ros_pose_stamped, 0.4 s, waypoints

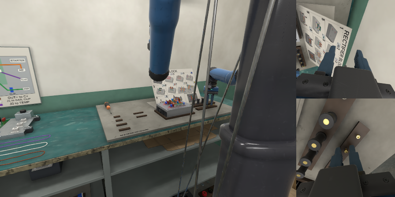R 574 -193 51, 0 0 -100, -38 -92 0, 19. L 610 215 369, 54 0 -84, 78 36 51, 46. Base. Camera -429 287 386, 96 -3 -28, -3 -100 -1
right_pose: {position: {x: 0.5739, y: -0.1929, z: 0.0514}, orientation: {x: -0.981, y: 0.194, z: 0.001, w: 0.000}}
right_gripper: {position: 0.0187}
left_pose: {position: {x: 0.6098, y: 0.2149, z: 0.3690}, orientation: {x: 0.543, y: 0.791, z: 0.161, w: 0.231}}
left_gripper: {position: 0.0458}
base: {forward: 0.0000, left: 0.0000, turn_left: 0.000}

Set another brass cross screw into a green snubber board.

right_pose: {position: {x: 0.5739, y: -0.1929, z: 0.0434}, orientation: {x: -0.981, y: 0.196, z: 0.000, w: 0.001}}
left_pose: {position: {x: 0.6099, y: 0.2147, z: 0.3684}, orientation: {x: 0.543, y: 0.791, z: 0.161, w: 0.231}}
base: {forward: 0.0004, left: -0.0002, turn_left: 0.000}
